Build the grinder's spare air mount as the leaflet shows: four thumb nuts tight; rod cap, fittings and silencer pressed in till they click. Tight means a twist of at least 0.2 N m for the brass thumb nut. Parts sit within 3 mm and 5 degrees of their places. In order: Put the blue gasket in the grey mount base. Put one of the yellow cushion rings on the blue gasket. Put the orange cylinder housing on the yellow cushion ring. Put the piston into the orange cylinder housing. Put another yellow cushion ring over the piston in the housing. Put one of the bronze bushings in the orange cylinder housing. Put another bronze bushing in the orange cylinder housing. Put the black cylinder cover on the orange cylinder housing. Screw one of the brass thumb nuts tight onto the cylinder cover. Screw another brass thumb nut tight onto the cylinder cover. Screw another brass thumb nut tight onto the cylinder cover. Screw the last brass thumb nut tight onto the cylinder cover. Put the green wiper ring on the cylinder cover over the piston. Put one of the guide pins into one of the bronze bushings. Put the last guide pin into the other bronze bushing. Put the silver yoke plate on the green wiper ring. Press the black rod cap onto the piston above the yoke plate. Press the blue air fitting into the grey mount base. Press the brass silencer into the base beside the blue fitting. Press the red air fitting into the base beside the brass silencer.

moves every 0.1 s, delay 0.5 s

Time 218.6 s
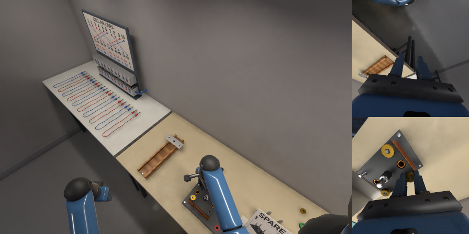C548 R534712324499600500471500596022e553657247 L423694307501598518400501501034e451655223

R500500500500537500512
R500500500500523500500
R500500500500511500500
hold
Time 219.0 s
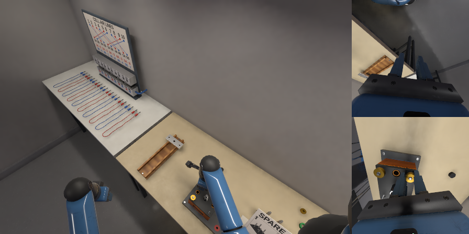C548 R534712324499600500547500588022e553657247 L423694307501598518400501501034e451655223

hold
hold
hold
R500500500500491500500
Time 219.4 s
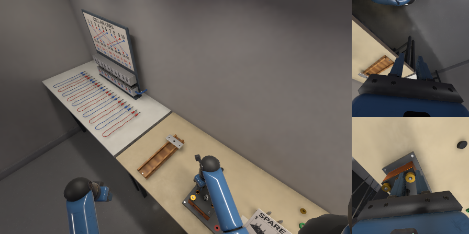C548 R534712325499600500587500549035e553657247 L423694307501598518400501501034e451655223

R500500500500481500500
R500499500500467500500
R500499500500455500500
R500500500500450500500
R500500500500449500500
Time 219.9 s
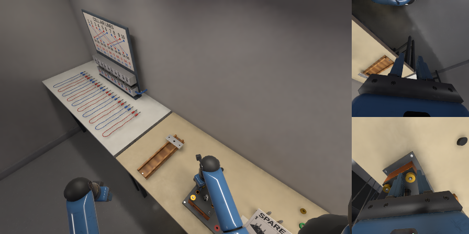C548 R534712324499600500587500549034e553657247 L423694307501598518400501501034e451655223

R500500500500449500500
R500500500500449500500
R500500500500449500500
R500499500500448500500
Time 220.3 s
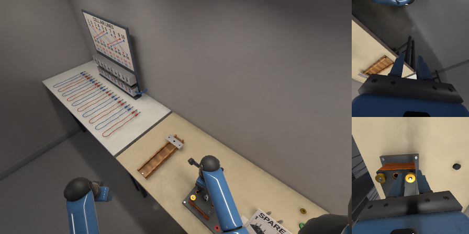C548 R534712325499600500548500588034e553657247 L423694307501598518400501501034e451655223

R500499500500449500500
R500500500500449500500
R500500500500448500500
R500500500500448500500
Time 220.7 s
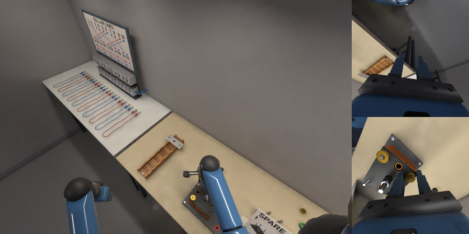C548 R534712325500600500472500596034e553657247 L423694307501598518400501501034e451655223

R500500500500449500500
R500500499500449500500
R500500499500449500500
R500500500500449500500
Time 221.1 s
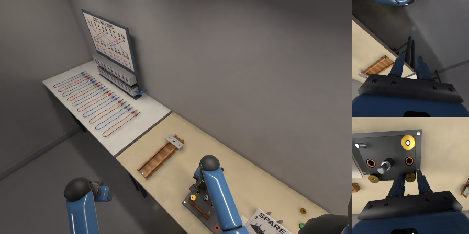C548 R534712325500600500412500548034e553657247 L423694307501598518400501501034e451655223

R500499500500449500500
R500499500500449500500
R500500500500448500500
R500500500500448500500
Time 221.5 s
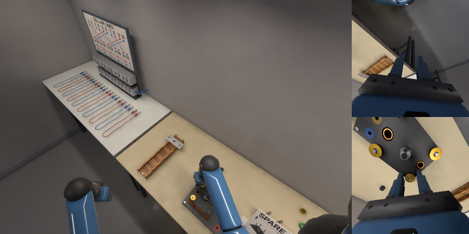C548 R534712324500600500404500471034e553657247 L423694307501598518400501501034e451655223

R500500500500449500500
R500500500500449500500
R500500500500449500500
R500499500501449500500
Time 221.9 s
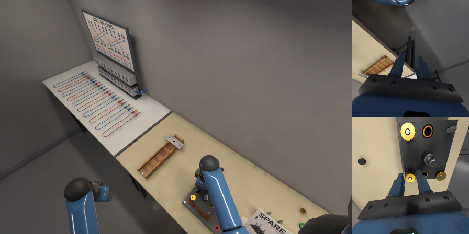C548 R534712324500600500453500412034e553657247 L423694307501598518400501501034e451655223

R500499500501449500500
R500500500500449500500
R500500500500448500500
R500500500500451500483
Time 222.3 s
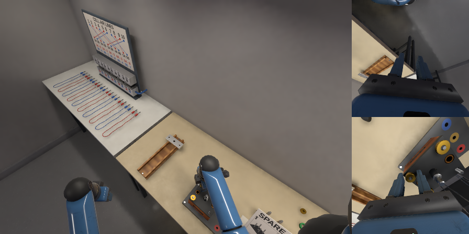C548 R534712325500600500529500404034e553657247 L423694307501598518400501501034e451655223

R500500500500464500500
R500500500500479500500
R500500500500497500500
R500500500500514500500
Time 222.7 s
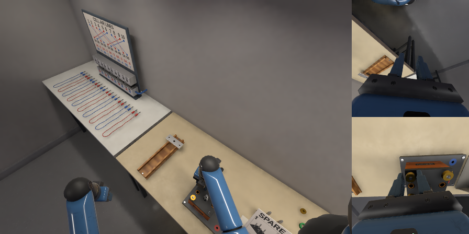C548 R534712325500600500588500453034e553657247 L423694307501598518400501501034e451655223

R500500500500532500500
R500500500500546500500
R500500500500551500500
R500500500500551500490
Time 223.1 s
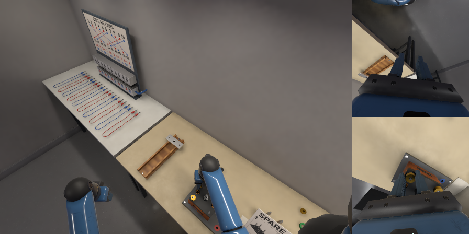C548 R534712325500600500600500497024e553657247 L423694307501598518400501501034e451655223

R499500500500551500500
R499500500500552500500
R499500500500552500500
R500500500500551500500
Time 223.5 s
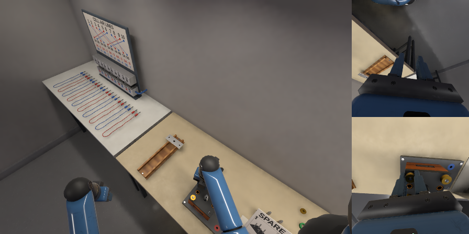C548 R534712325500600500584500446023e553657247 L423694307501598518400501501034e451655223

R500500500500551500500
R500500500500551500500
R500500500500551500500
R500500500500552500500
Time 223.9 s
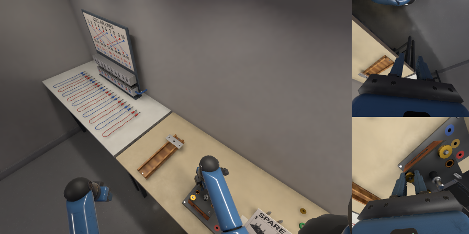C548 R534712325501600500521500402023e553657247 L423694307501598518400501501034e451655224

R500500500500552500500
R500500500500551500500
R500500500500551500500
R500500500500551500500
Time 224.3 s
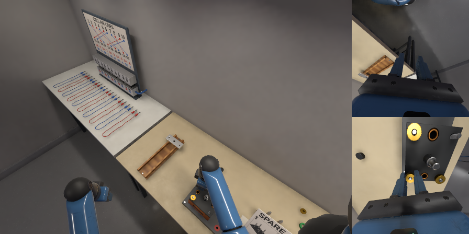C548 R534712324500600500446500416022e553657247 L423694307501598518400501501034e451655223

R500500500500552500500
R500500500500552500500
R500500500500551500500
R500500500500551500500
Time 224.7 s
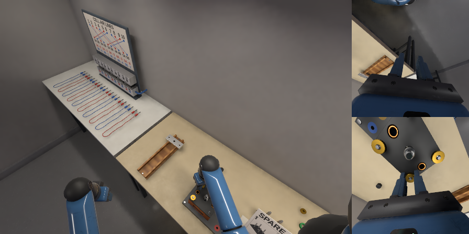C548 R534712324500600499402500479022e553657247 L423694307501598518400501501034e451655223

R500500500500552500500
R500500500500551500500
R500500500500551500500
R500500500500552500500
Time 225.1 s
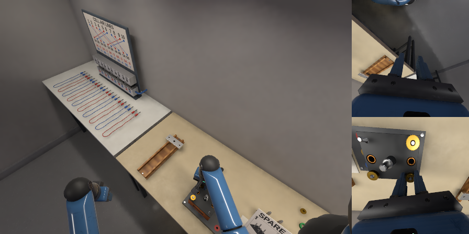C548 R534712324500600499416500555022e553657247 L423694307501598518400501501034e451655223

R500500500500551500500
R500500500500551500500
R500500500500551500500
R500500500500549500514
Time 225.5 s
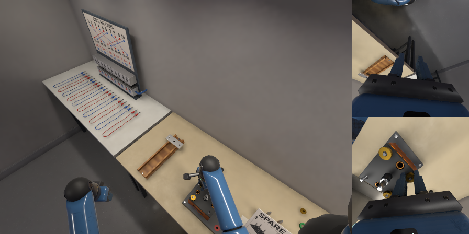C548 R534712324499600500480500598022e553657247 L423694307501598518400501501034e451655223

R500500500500537500512
R500500500500523500500
R500500500500511500500
hold
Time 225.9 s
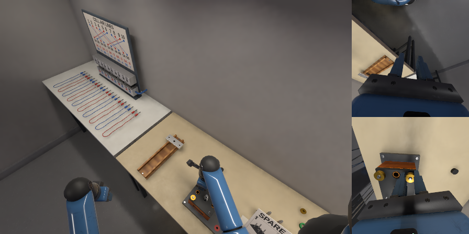C548 R534712325499600500555500583022e553657247 L423694307501598518400501501034e451655223

hold
hold
hold
R500499500500491500500
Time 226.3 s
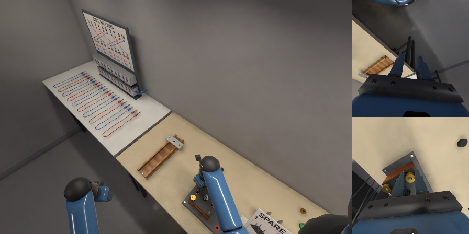C548 R534712325500600501588500548032e553657247 L423694307501598518400501501034e451655223

R500500500500481500500
R500500500500467500500
R500500500500455500500
R500499500500450500500
R500500500500449500500
R500500500500449500500
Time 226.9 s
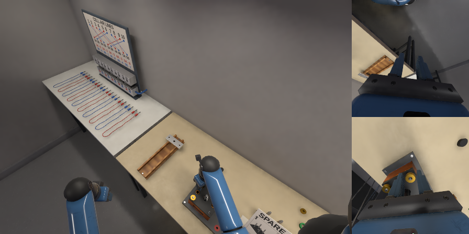C548 R534712325500600500586500552034e553657247 L423694307501598518400501501034e451655223

R500500500500449500500
R500499500500449500500
R500500500500449500500
R500500500500448500500
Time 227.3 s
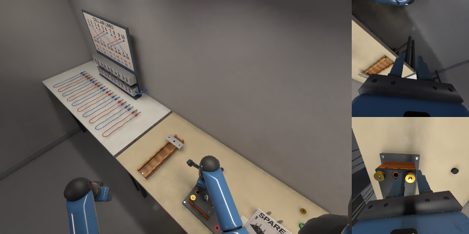C548 R534712325500600500539500592034e553657247 L423694307501598518400501501034e451655223

R500500500500448500500
R500499500500449500500
R500500499500449500500
R500500499500449500500
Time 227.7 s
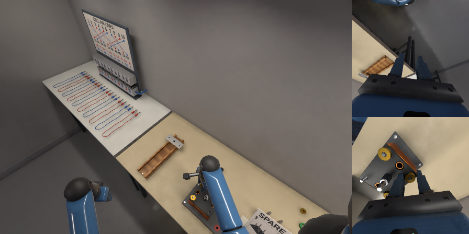C548 R534712325500600500463500593034e553657247 L423694307501598518400501501034e451655223

R500500500500449500500
R500500500500449500500
R500500500500448500500
R500499500500448500500
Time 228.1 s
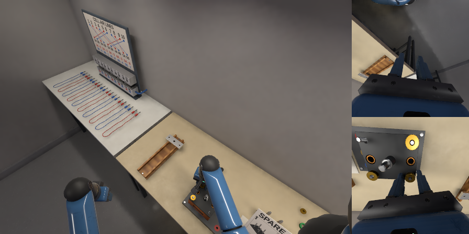C548 R534712325500600500408500539034e553657247 L423694307501598518400501501034e451655223

R500499500500449500500
R500500500500449500500
R500500500500449500500
R500500500501449500500
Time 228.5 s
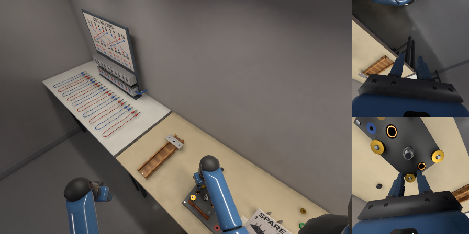C548 R534712325500600500407500462034e553657247 L423694307501598518400501501034e451655223

R500500500501449500500
R500500500500449500500
R500499500500449500500
R500499500500448500500
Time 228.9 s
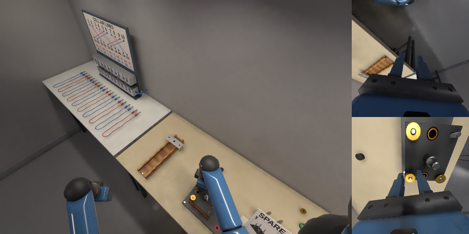C548 R534712324500600500462500408034e553657247 L423694307501598518400501501034e451655223

R500500500500448500500
R500500500500449500500
R500500500500451500483
R500500500500463500500
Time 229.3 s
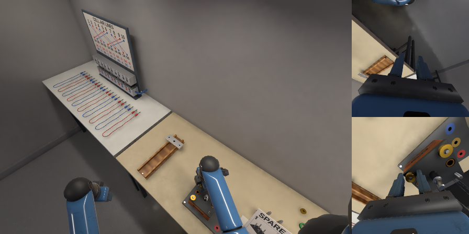C548 R534712325500600500538500408034e553657247 L423694307501598518400501501034e451655223

R500500500500479500500
R500500500500498500500
R500500500500515500500
R500500500500532500500
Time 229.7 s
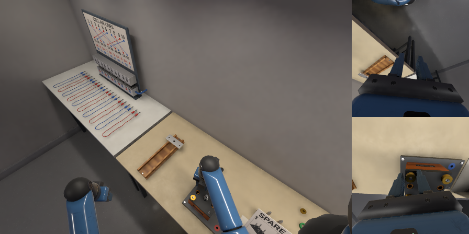C548 R534712325500600500593500462034e553657247 L423694307501598518400501501034e451655223

R500500500500545500500
R500500500501550500490
R500500500501551500500
R499500500500550500500
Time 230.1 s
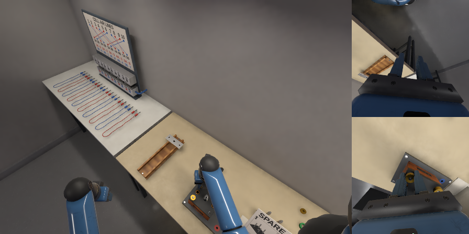C548 R534712325500600500600500495023e553657247 L423694307501598518400501501034e451655223

R499500500500550500500
R499500500500551500500
R499500500500551501500
R499500500500551501500
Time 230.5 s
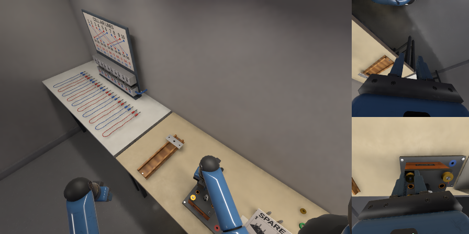C548 R534712325500600500579500439023e553657247 L423694307501598518400501501034e451655223

R500500500500551500500
R500500500500551500500
R500500500500551500500
R500500500500551500500
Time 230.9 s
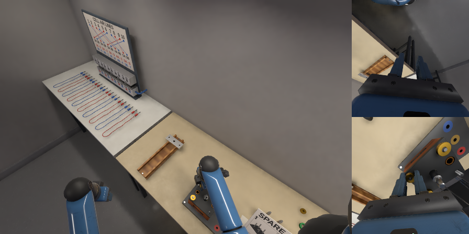C548 R534712325501600500513500401023e553657247 L423694307501598518400501501034e451655223

R500500500500550500500
R500500500500550500500
R500500500500551500500
R500500500500551500500
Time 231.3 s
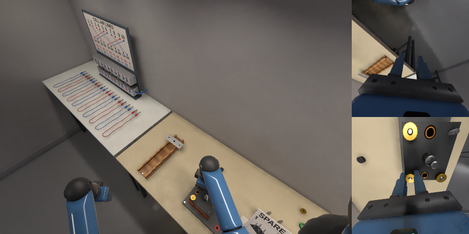C548 R534712324500600500440500420022e553657247 L423694307501598518400501501034e451655223

R500500500500550500500
R500500500500550500500
R500500500500551500500
R500500500500551500500
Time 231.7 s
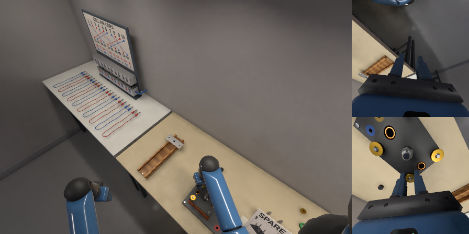C548 R534712324500600500401500485022e553657247 L423694307501598518400501501034e451655223

R500500500500551500500
R500500500500551500500
R500500500500551500500
R500500500500551500500
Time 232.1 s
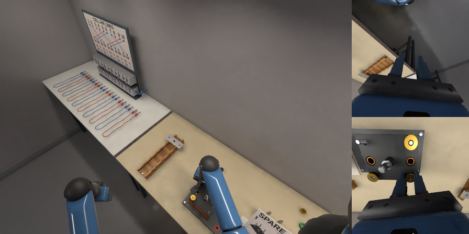C548 R534712324500600500419500559022e553657247 L423694307501598518400501501034e451655223

R500500500500548500514
R500500500500536500512
R500500500500523500500
R500500500500511500500
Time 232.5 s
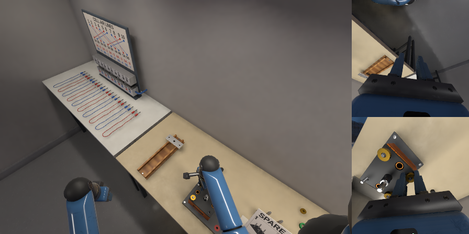C548 R534712325500600500484500599022e553657247 L423694307501598518400501501034e451655223

hold
hold
hold
hold
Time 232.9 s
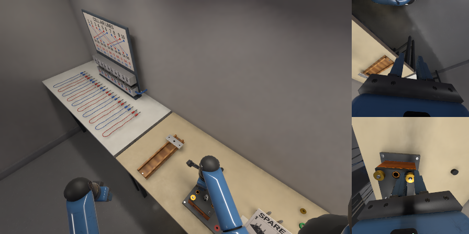C548 R534712325500600500550500587029e553657247 L423694307501598518400501501034e451655223

hold
R500500500500492500500
R500500500500481500500
R500499500500468500500
R500499500500456500500
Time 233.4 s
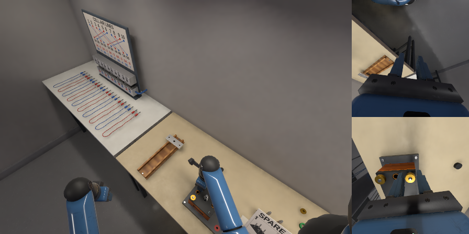C548 R534712325500600500558500581034e553657247 L423694307501598518400501501034e451655223

R500500500500451500500
R500500500500450500500
R500500500500450500500
R500500500500451500500
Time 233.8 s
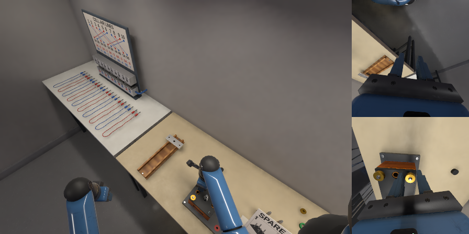C548 R534712324500600500540500591034e553657247 L423694307501598518400501501034e451655223

R500500500500450500500
R500499500500450500500
R500499500500450500500
R500500500500450500500
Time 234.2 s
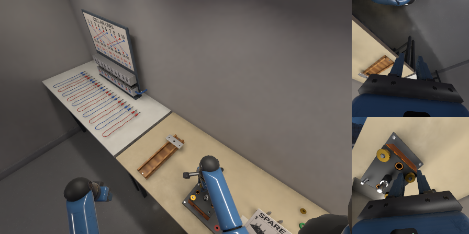C548 R534712325500600500468500595034e553657247 L423694307501598518400501501034e451655223

R500500500500451500500
R500500499500451500500
R500500499500450500500
R500500500500450500500
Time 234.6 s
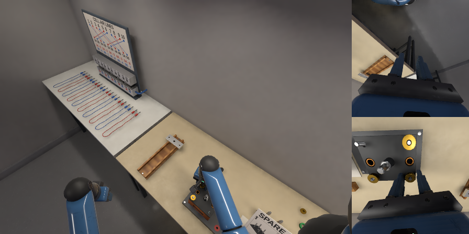C548 R534712325500600500411500546034e553657247 L423694307501598518400501501034e451655223

R500500500500450500500
R500499500500450500500
R500499500500450500500
R500500500500450500500
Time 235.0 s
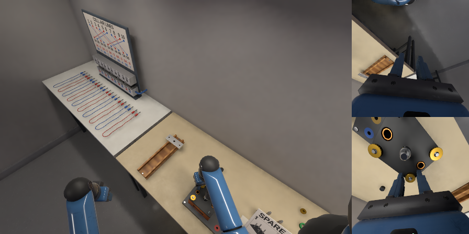C548 R534712324500600500404500472034e553657247 L423694307501598518400501501034e451655223

R500500500500451500500
R500500500500453500483
R500500500500464500500
R500500500500479500500
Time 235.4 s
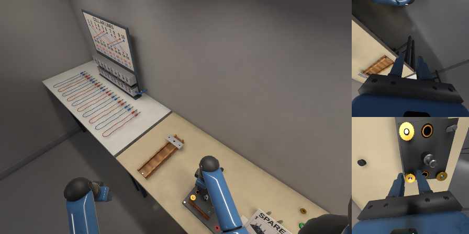C548 R534712324500600500451500413034e553657247 L423694307501598518400501501034e451655223

R500500500500498500500
R500499500501512500500
R500499500501515500500
R500499500500514500492
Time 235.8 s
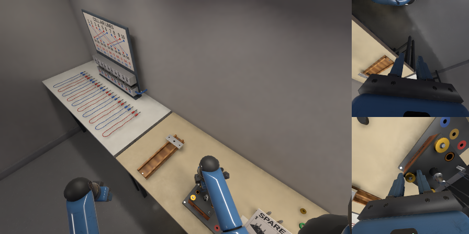C548 R534712324500600500520500402034e553657247 L423694307501598518400501501034e451655223

R500499500500515500500
R500499500500515500500
R500499500500509500500
R500499500500503500500
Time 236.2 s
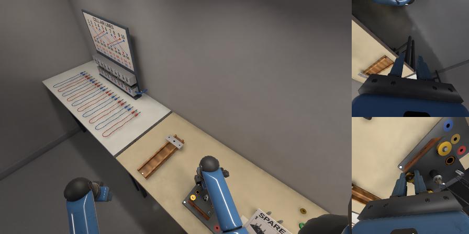C548 R534712324500600500520500402023e553657247 L423694307501598518400501501034e451655223

hold
hold
R500499500500522500500
R500500500500545500500
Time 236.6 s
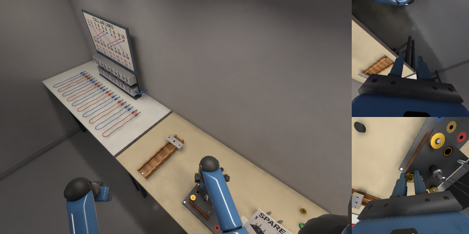C548 R534712324500600500499500400022e553657247 L423694307501598518400501501034e451655223

R500500500500552500500
R500500500500552500500
R500500500500552500500
R500500500500552500500
R500500500500552500500
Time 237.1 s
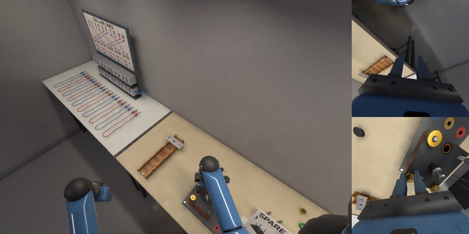C548 R534712324500600500484500401022e553657247 L423694307501598518400501501034e451655223

R500500500500552500500
R500500500500553500500
R500500499500550500500
R500500499500532500490
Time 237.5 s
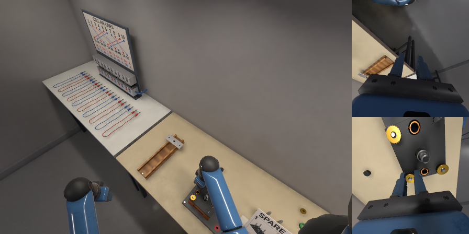C548 R534712325500600500418500442022e553657247 L423694307501598518400501501034e451655223

R500500500500512500490
R500500500500503500490
hold
hold
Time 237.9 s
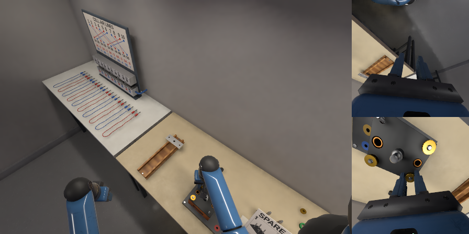C548 R534713325500600500401500517024e553657247 L423694307501598518400501501034e451655223

hold
hold
hold
hold
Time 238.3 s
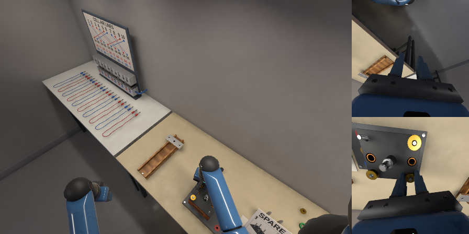C548 R534713324500600500410500544024e553657247 L423694307501598518400501501034e451655223

R500500500500500500514
R500500500500500500510
hold
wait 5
R500490500
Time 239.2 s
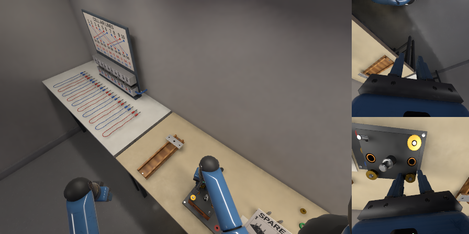C548 R534713324500600500410500544038e553657247 L423694307501598518400501501034e451655223

R501479500500500500511
R509470500502500499500
R519466499503501497500
R531467499504502495500
R541470500506503494500
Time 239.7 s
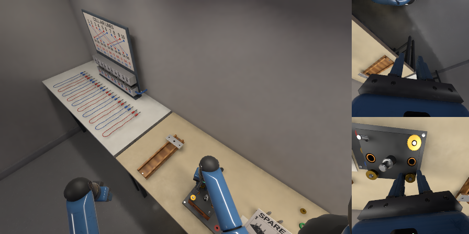C548 R534712324500600500410500544034e553657247 L423694307501598518400501501034e451655223

R546474500506503495500
R548478500505503496500
R550481501504503496500
R550483501503502497500
